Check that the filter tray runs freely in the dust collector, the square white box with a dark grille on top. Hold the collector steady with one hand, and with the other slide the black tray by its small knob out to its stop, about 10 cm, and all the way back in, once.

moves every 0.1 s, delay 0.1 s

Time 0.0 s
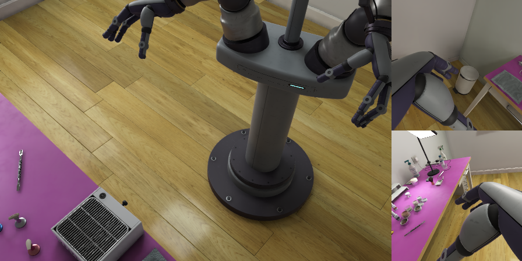C551 R453650441453567442425505566106t516488636i528615637m506616638r482616634 L575645387432569475458491590106t517512636i528385637m506384638r482384634

hold
Lm500501500
Lm500519500r501510502
Lm500542495r504541499
Lm500565476r506569479
Li500501500m500559461r505569459
Lr503542463
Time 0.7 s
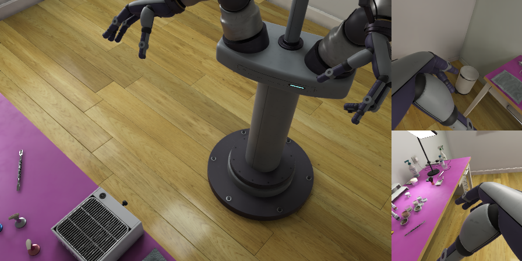C551 R453650441453567442425505566106t516488636i528615637m506616638r482616634 L575645387432569475458491590078t516512636i528385637m505450618r488451617

hold
Lm500504494r500505490
Li500501500r500503491
R499501497501497501500 L497501499498502498500t500494501i499509501r500502493
R498502493502493502500 L491503498496505496500t500489501i499514501
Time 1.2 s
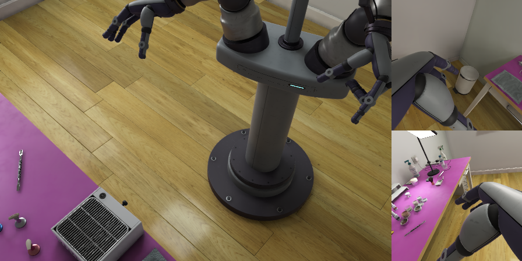C551 R453650440454567442424505565106t516488636i528615637m506616638r482616634 L575645387433570475459493591068t517511636i528389638m505464598r489469589

R496504486503488503500 L483507497494509493500t500488501i499514501
R494506479504485504500 L476510496492512491500t500488500i499512500
R493508475505483505500 L471512494490513491500t500489500i499511500
R493509472504482505500 L468512494490513491500t500489500i499510500
R492510471504482505500 L466513494490513491500t500488500i499511500
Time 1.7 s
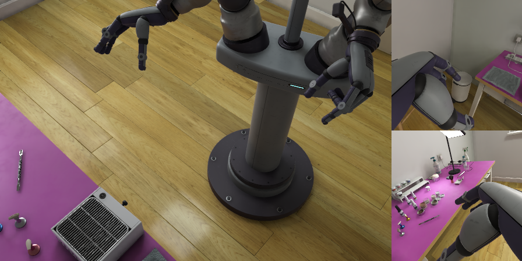C551 R450654428466568435409494541106t516488636i528615637m506616638r482616634 L561651384439576478480512597039t517492637i526409638m506464598r489469588

R492509471504483505500 L467514493490513491500t500489500i499511500
R492510471504483506500 L468514493490513492500t500490500i499512500
R492510471504483506500 L468514494490513492500t500491500i500506500
R492511471504483506500 L467513494489514492500t500491500i500506500
R492511471504483506500 L467513494489514493500t500499500i500506499
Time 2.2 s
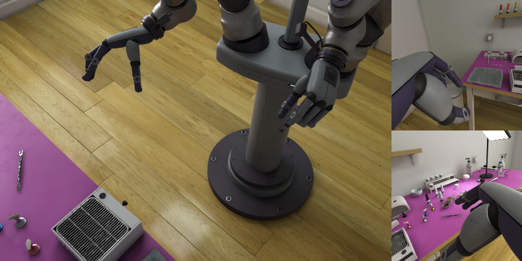C551 R446660412481571433402482509106t516488636i528615637m506616638r482616634 L543659381446581477509532594017t517477637i525423639m506464598r489469588

R493511471504483506500 L468514494489514494500t501489498i499517496m500501497r500501497
R493511471504483506500 L468514494489514494500t500497500i500501500m500499500r500501500
R492512471504483507500 L467514494489514493500t500492499i499505499m500500499r500501499
R492513471504483507500 L468515493489514494500t500501501i501492502m500499502r500500502
R493513472504484507500 L469515494489513495500t499501500
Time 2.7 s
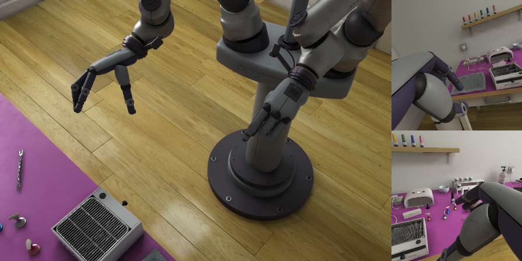C551 R443667396494576435408471475106t516488636i528615637m506616638r482616634 L526667377450583474538547580005t517469636i524432637m505464597r489470587

R492514472504484507500 L468515494488514495500
R493515472504483507500 L468515494488514495500t500501500
R493515472504484507500 L469515493488514495500
R493516472504484508500 L469515493488514496500
R493517473504484508500 L470516493488513496500
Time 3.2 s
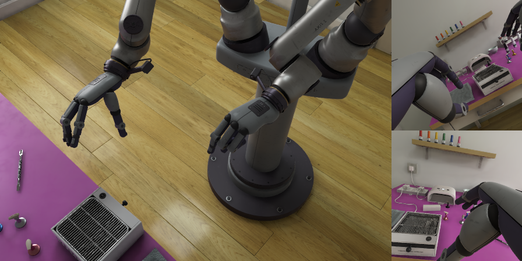C551 R439675381502581441425462445106t516488636i528615637m505616638r482616634 L508676374451581469561558554010t517472637i524426638m505463599r489470588

R494515476504486507500 L473515494489512497500
R495513479503488506500 L476513495490511497500
R496512481503489506500 L479511495491509498500
R496513482503490506500 L480511495491509498500
R496513483503490506500 L480512495491509498500
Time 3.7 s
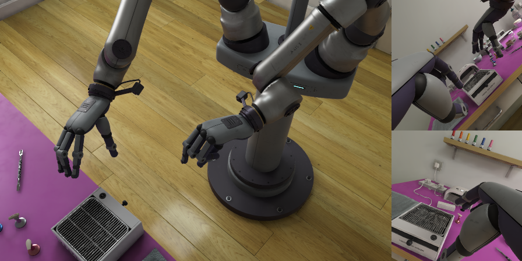C551 R437684371505586449446459427106t516488636i528615637m506616638r482616634 L494683371449578464573561529010t517472637i524426638m506463599r489470588

R497514483503489506500 L479512495491509498500
R497516483503488507500 L477512495490510498500
R497519483504488507500 L477513495489510498500
R498519485505489507500 L477514494489509498500
R499517489505490506500 L479513494490508499500
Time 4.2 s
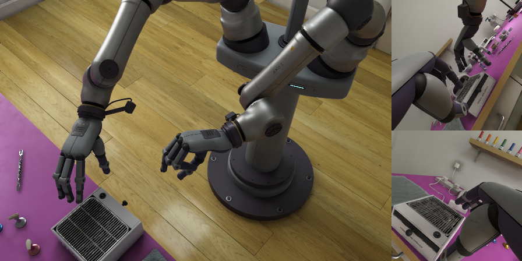C551 R435694362505590457469461414106t516488636i528615637m505616638r482616634 L482690367446573458579561503010t517472637i524426638m506463599r489470588

R500514491504490506500 L480512495490508499500
R500512493504491506500 L480513495490508499500
R500511494505492506500 L479514495489508499500
R500511495505492506500 L479514494488508499500
R500510497505493505500 L479515494487509498500
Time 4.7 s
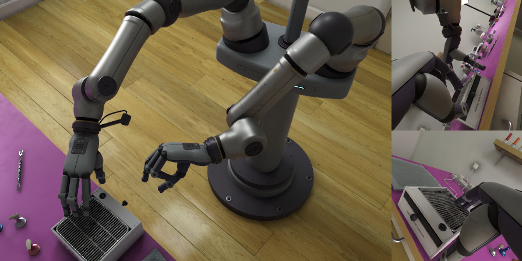C551 R435701359501594466489467406106t516488636i528615637m505616638r482616634 L470697364441565453580557479010t517472637i524426638m505463599r489470588

R500508498504495503500 L480516494486509498500
R500505499502498502500 L483514494485509499500
L486512495486508499500
R500499500500500500500 L490509497489506499500
L494506498493503500500
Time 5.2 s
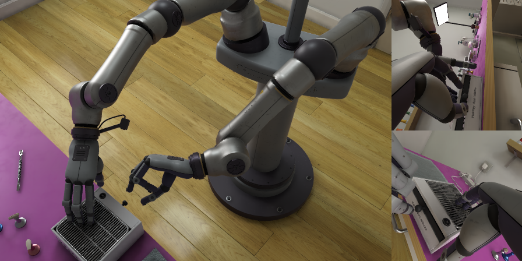C551 R435703359499595470494470405106t516488636i528615637m505616638r482616634 L461703361435555447576545453010t517472637i524426638m505463599r489470588

L497503498496502500500
hold
hold
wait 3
R498499500
R497499500
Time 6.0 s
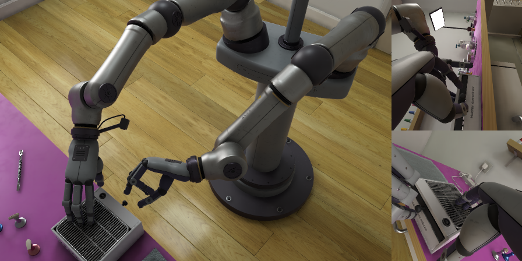C551 R435703359499595470494470405106t516488636i528615637m505616638r482616634 L460704361434553446575543451010t517472637i524426638m506463599r489470588

hold
hold
hold
R500504501
R500510503
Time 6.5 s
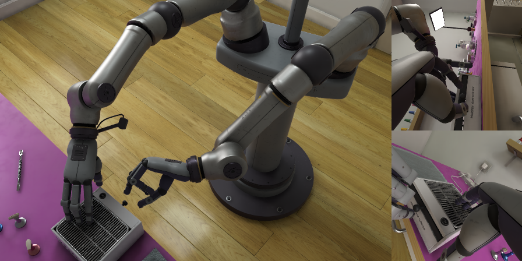C551 R434704359499595470494470405106t516488636i528615637m506616638r482616634 L460704361434553446575543451010t517472637i524426638m506463599r489470588

R500513505
R500516506
R500515505
Ri499495502m500494502
R501513503i499494502m500493502
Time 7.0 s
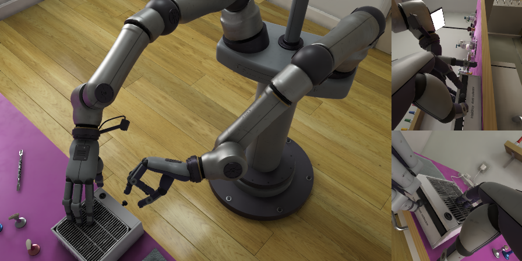C551 R434705360498594467494467406106t516488636i529619636m506621636r482617634 L460704361434553446575543451010t517472637i524426638m506463599r489470588

Ri499493503m500491502
Ri499492503m500490502
Ri499491503m500489503 L500500500
Ri499490503m500489503r500498500 Lt500499500i500501500
R501512503m500488503 L496501498t500497499i500504499r500500499
R501511503i499489504m500488503r500499500 L490502495t500492499i499508498m500501497r500500497
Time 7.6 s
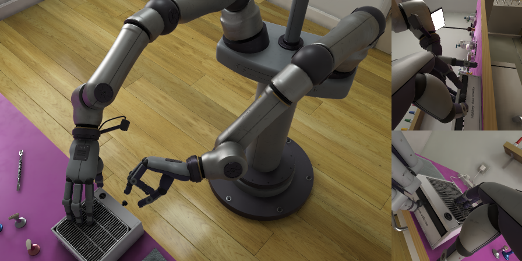C551 R434705360498594466494466406106t516488636i529618636m505619637r482616634 L459704361434553446575543451009t517471637i524427638m506463599r489470588

R501511503m500487503 L487502493t500498500i500503499m500500499r500500499
R501511503i499489503r500501500 L488502492t500495499i499505499m500501497r500500498
R501511503i499489503m500487502 L491502492t500502501i500497501m500500502r500500502
R501511503m500487502 L495501494t501496499i500503499m500501500r500500499
R501510503i499490503 L497500497t500503501i500497501m500500502r500500502
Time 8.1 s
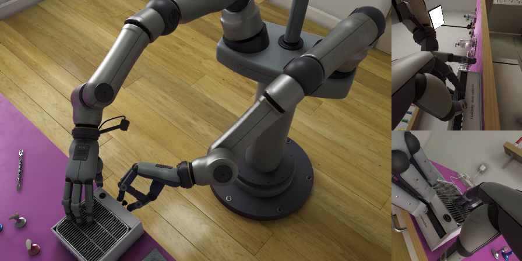C551 R434705359498594466494466406106t516488636i528615637m505617638r482616634 L454705357434553446575543451002t517467636i524432637m506464598r489470587

Lt499502501
R501510503m500488501 Lt499501500
R501510503 Lt500494499i500502500m500500498r500500498
R501509503m500488501 L500500499500499500500t500487497i499509497m500502495r500501495
Lt501482495i499515495m500502495
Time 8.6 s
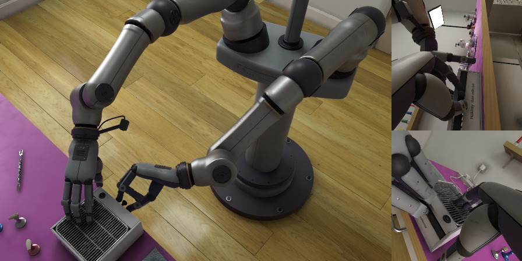C551 R434705359498594467494467406106t517488636i528614638m506615638r482616634 L454705357435553446576543451000t518464636i524434637m506465596r489470586

Lt501484495i499514495m500502495r500501495
R501509503i499492502 Li499513495m500502495r500501495
R501508503 Lt500487496i499513495m500502495r500501495
Ri499493502m500490501 Lm500502495r500501495
Lm500501495r500501495
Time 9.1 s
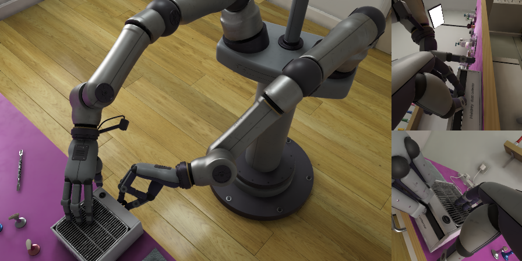C551 R434704359498595467494467406106t517488636i528613638m505614638r482616634 L454705357435553446576543451000t519460636i524436636m506467590r489472578

Ri499494502m500491501 Lt500486495i499514495m500501495r500501495
R501508502 Lm500501495r500500495
Lm500501495r500500496
Ri499495501m500492501 L504499504
Rm500493501 L509499510m500500496r500500498
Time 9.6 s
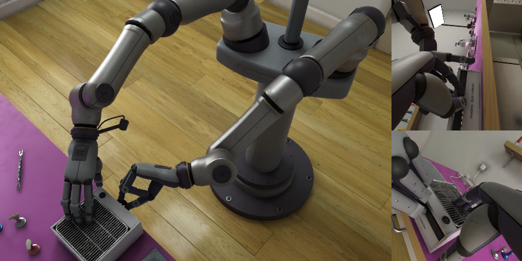C551 R434704359498595468494468406106t517488636i528613638m505614638r482616634 L454705358435553446576543451000t518460636i524436637m506469583r489472572

R501508503i500496501 L515499518t500488496i499513495m500500496
Rm500494501 L520499523t500486495i499514494
Ri500497500 L522499525
Rm500495501 L521499525i499515494
Ri500498500 L519499522t501485495
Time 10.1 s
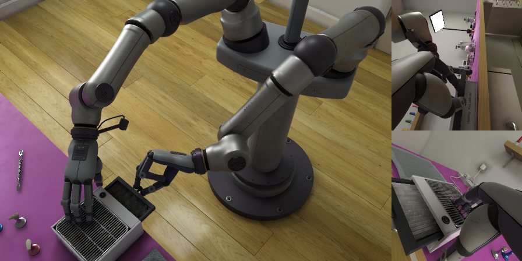C551 R434704359498595468494468406106t517488636i528613638m506614638r482616634 L465705370435553445576543451000t518460636i524437637m505469580r489472570

Rm500495501 L517499520
Ri500498500m500496501 L513499515
Ri500498500 L510499512
Ri500498500 L507499509
Rm500496501 L504499505
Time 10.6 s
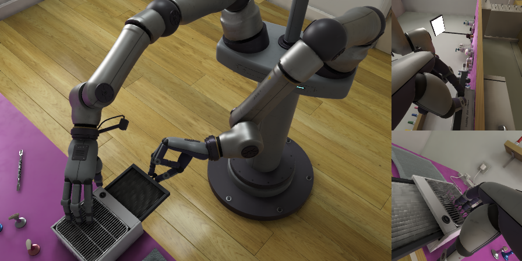C551 R434704359498595468494468406106t517488636i528614637m505614638r482616634 L472705377435553445576543451000t518460636i524437637m505469579r489472570

Ri500497501 L502499503
Ri500496501
Ri499494502m500497501
Ri499494502m500498501
Ri499493502 L500500500t502487496i499513495
Rm500499501 L496500496t501490497i499510496
Ri499493502 L491499490501499500500t501492498i499508497
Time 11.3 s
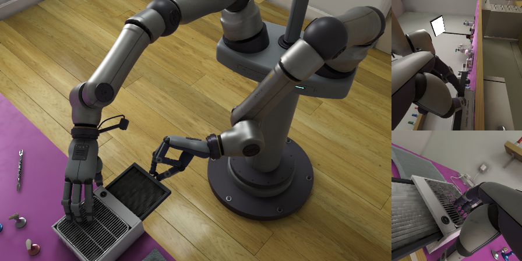C551 R434704359498595468494468406106t517488636i528612638m505614638r482616634 L472705378435553446576543451000t518460636i524437637m505469579r489472570

Ri499492502m500500501 L484499482501497499500t500497499i500503499
L479499476501497499500t500499500i500501500m500499502r500499501
Ri499491502m500501500 L478499475501497499500m500499505r500499504
L480500476501497499500i500501500m500499506r500499505
Ri499491502 L481500479501497499500t501497499m500499505r500500505
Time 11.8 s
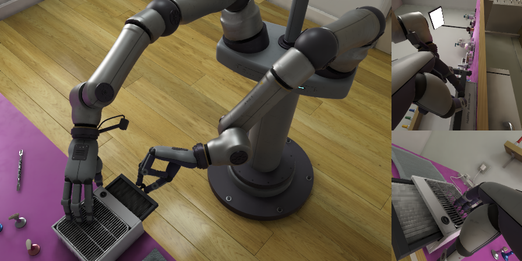C551 R434704359498595468494468406106t517488636i528612638m505614638r482616634 L462705367438555444579543455000t518462637i524436637m505468583r489471573

Rm500501500 L484500481501496500500t501495499i500503499
Ri499490502m500502500 L487500485501497500500i500504499m500500501r500500501
L490500488500497499500t501495499r500500499
Ri499489502 L493500491m500500499
Ri499488503m500503500 L495500494500499500500
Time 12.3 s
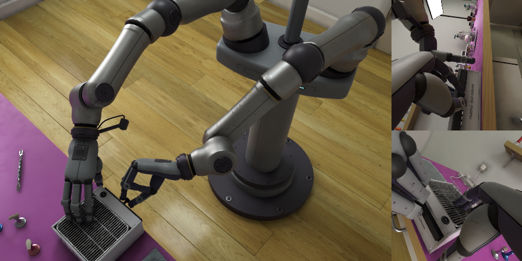C551 R434704359499595468494468406106t517488636i528612638m505614638r482616634 L455705358442557442582542460000t518462637i524436638m505467586r489471576

Lt501495499i500505499
L500501498500499500500
hold
hold
Rm500501499 L500500500500500500500
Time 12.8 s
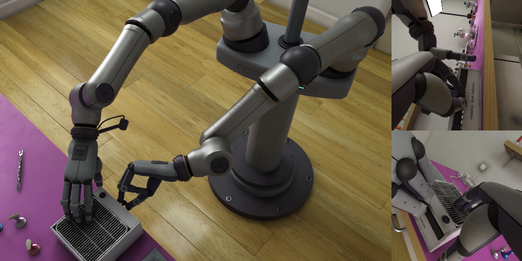C551 R434704359498595468494468406106t517488636i528612638m506616638r482616634 L454705358442557442582542461000t518462637i524437638m506467585r489471575

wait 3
R502507502 Li500503499
Lt501498499i500501499
R501506501 Lt500501500i500499500
R501505501 L500500500i500499500
R501503500i499488502 L503498502t500502500i500498500
R501499499m500500501 L507495505499501501500t500501500i500499500
R501491499 L512490509499503501500t500503500i500498500
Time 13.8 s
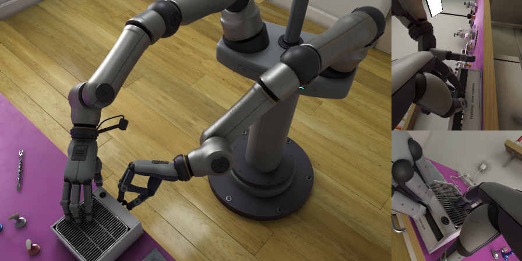C551 R434704359499595469494468405106t517488636i528609639m506617637r482616634 L455704358442557441582542461000t518464637i524434638m505467585r489471575

R501482502i499492501 L517485511499504501500t500508500i501492500m500499505r500500505
R500470509i500501500 L522480512499504501500t499513500i501487500m500498509r500499508
R501463517i501510499 L526477513499504501500t499513500i501487500m500498509r500498509
R501461524i501512498 L529474512499504501500m500498508r500498507
R501466527i501510498 L528475510499503501500r500499505
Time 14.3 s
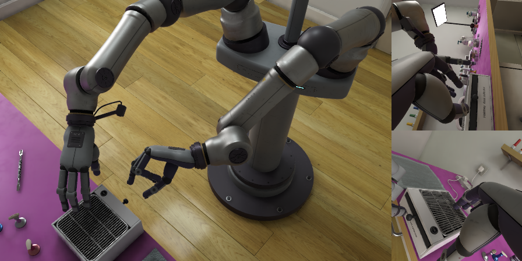C551 R434690364499595470494470405106t517488636i528607639m506616638r482616634 L466694365437554444578543454017t517477637i525421638m506465594r489470584

R501475523 L521481507500503500500m500499503
R501485516i500503499 L513488504500502500500m500499502r500500502
R500494507 L506494502500501500500
L502498501
hold
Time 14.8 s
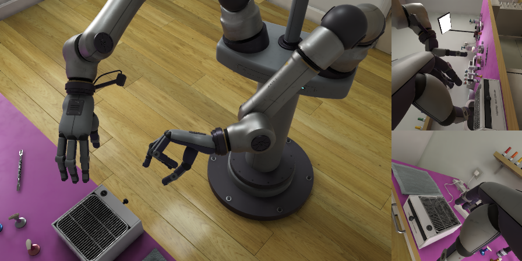C551 R435680373499595470494470405106t517488636i528615637m506616638r482616634 L474686368435553446576543451022t516480637i525419638m506464598r489470588

R500500500
hold
hold
hold
hold
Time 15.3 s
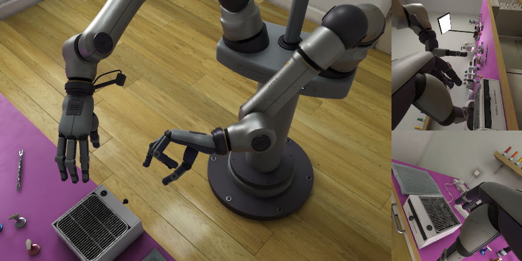C551 R435680373499595470494470405106t517488636i528615637m505616638r482616634 L475686368435553446576543451022t516480637i525419638m506464598r489470588

hold
hold
hold
hold
hold
